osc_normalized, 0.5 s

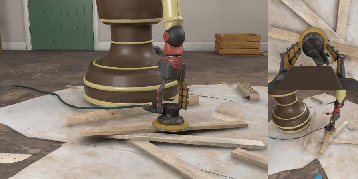R 552 226 117, 5 -2 -100, 63 -78 5, 100. Camera 1802 228 505, -96 -12 -25, -12 99 -1

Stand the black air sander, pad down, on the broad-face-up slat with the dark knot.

[-0.011, 0.009, 0.560, -0.009, 0.006, 0.001, -1.00]
